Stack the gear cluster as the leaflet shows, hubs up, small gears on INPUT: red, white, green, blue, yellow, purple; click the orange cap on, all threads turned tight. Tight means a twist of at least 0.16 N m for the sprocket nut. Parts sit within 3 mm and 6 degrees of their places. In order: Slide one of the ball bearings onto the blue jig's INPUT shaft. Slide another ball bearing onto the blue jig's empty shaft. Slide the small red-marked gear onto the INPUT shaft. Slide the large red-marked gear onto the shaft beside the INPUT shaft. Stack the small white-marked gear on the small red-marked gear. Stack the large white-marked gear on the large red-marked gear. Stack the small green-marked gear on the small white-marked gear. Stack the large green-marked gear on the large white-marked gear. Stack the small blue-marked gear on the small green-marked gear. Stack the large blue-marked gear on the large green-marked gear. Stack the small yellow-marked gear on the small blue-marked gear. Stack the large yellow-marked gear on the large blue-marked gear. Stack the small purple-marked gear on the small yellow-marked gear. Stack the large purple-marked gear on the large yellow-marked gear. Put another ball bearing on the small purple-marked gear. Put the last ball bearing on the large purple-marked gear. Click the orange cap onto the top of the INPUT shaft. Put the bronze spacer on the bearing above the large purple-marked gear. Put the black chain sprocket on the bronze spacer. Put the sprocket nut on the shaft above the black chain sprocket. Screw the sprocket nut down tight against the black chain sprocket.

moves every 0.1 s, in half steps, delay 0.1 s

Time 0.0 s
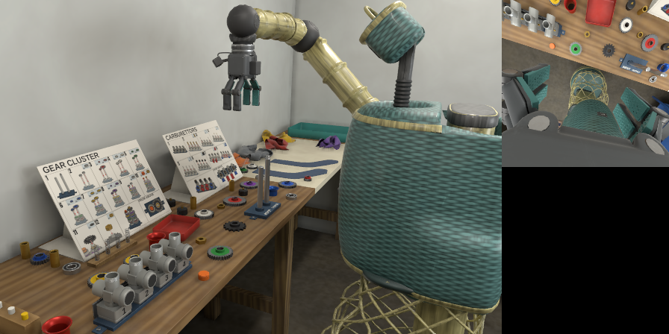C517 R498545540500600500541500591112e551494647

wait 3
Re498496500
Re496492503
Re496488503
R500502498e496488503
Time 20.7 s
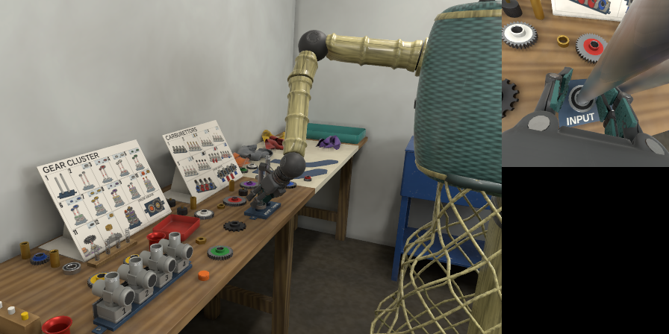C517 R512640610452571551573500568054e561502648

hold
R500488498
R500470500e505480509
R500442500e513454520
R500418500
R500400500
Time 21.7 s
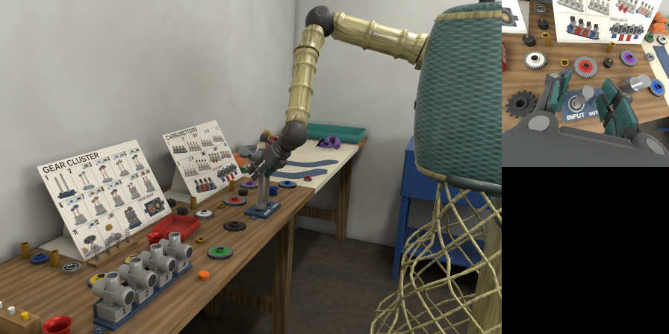C517 R512608610452572551573500568054e569474654

R499412504500500498507e533434517
R499434518500498500500e532448524
R500458538500494500500e534464537
R501482573500490500500e539480557
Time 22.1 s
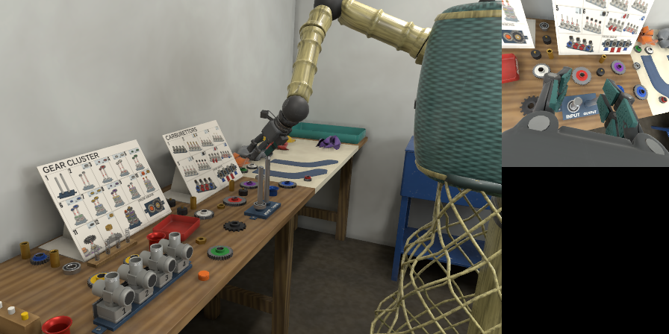C517 R512591612452572550572500569061e577462660

R500500595500488500500e546488574
R502522605500486500500e544502580
R499536603500484500500e540516577
R500546597500486500500e538524575
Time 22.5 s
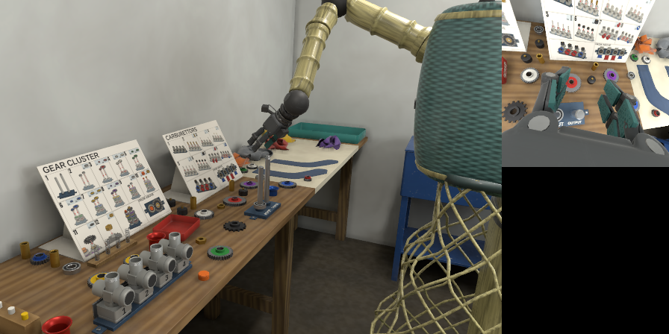C517 R512593633447572545565500576061e586462676

R502550595500486500500e535532570
R502552595500486500500e536534567
R502552595500486500500e538536567
R502552595500486500500
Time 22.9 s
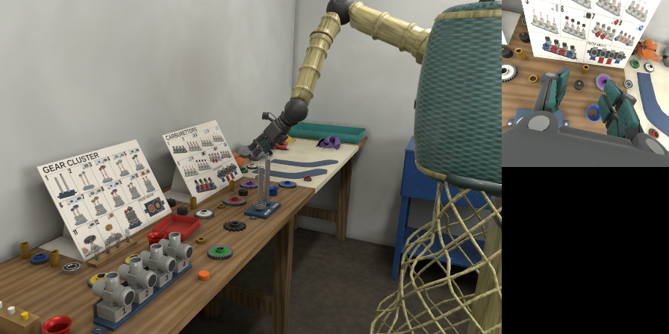C517 R512604654443572539556500583061e594470691

R502552595500486500500
R502552595500486500500
R502552595500486500500e543544558
R502552595500486500500
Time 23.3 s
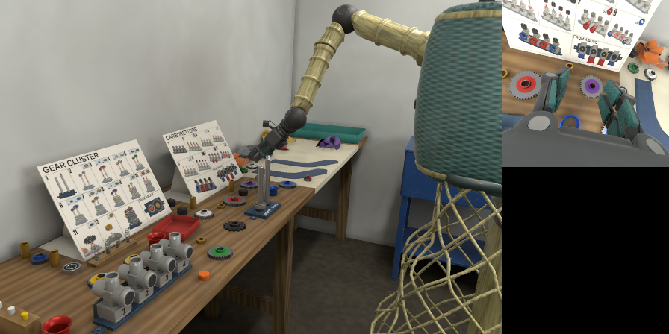C517 R513616674439572533547500588061e602478703

R502552595500486502500
R502552595500486500500
R502550593500486500500e546550548
R501548587500486500500
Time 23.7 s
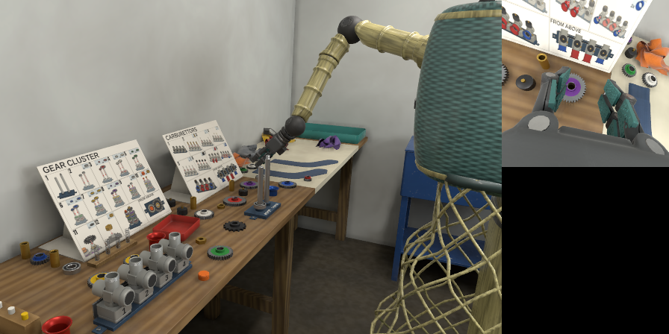C517 R513627695436572526537500593061e611488714

R502544581500488500500
R502536566500490502500
R502528550500494502500
R501516532500496500500
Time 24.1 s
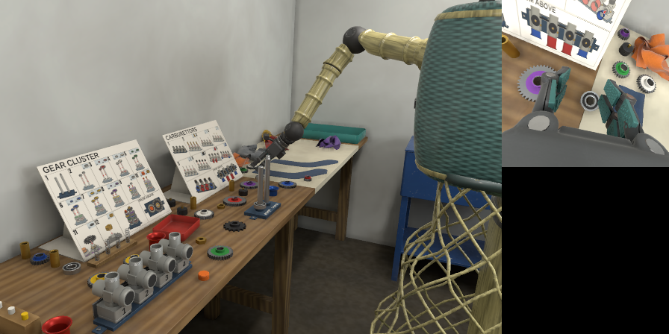C517 R514637712434572521529500596061e618497720

R498506516
R499502504500498500500
R500500500
hold
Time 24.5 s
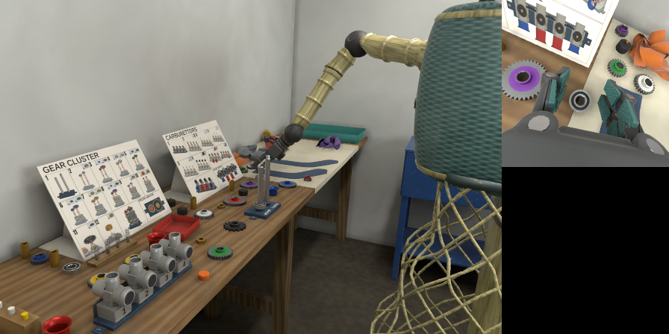C517 R514639715434573519527500596061e619499721

R498498500
hold
hold
hold
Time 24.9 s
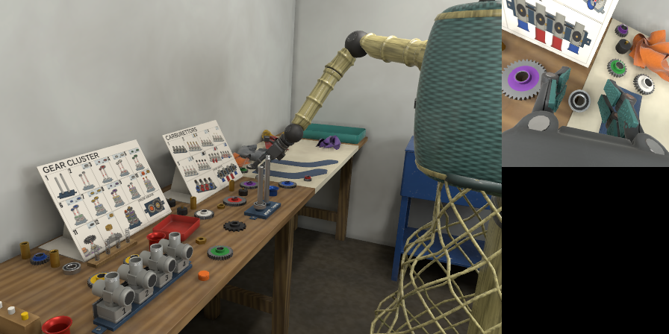C517 R513639716434572519527500596061e619499721

hold
hold
R502506500
R502516500500500502500
R502528500
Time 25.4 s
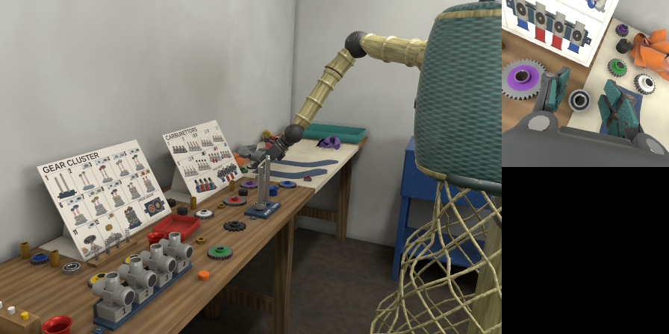C517 R514640716433572519527500596061e619501721

R502534500
R500528500
R502520498
R500510498500498500500
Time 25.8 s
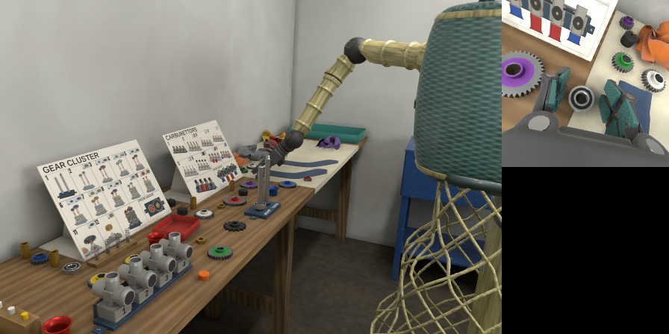C517 R514646716433572519528500596061e619506722

R502504500500496500460
R502502500500500500460
R500500500500502500460
R500500498500502500490
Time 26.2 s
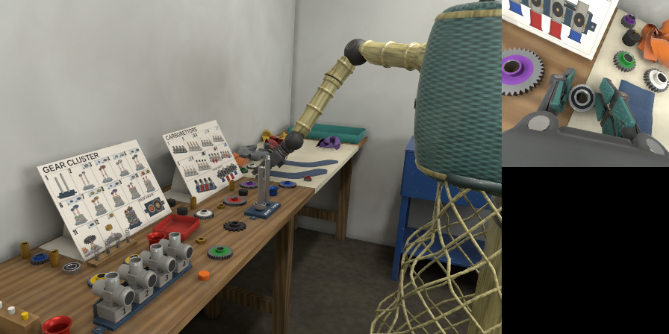C517 R514647716433572519527500596046e619507722

R500500498500502500490
R500500498500500500490
R500500500500500500500e505508503
R500500500
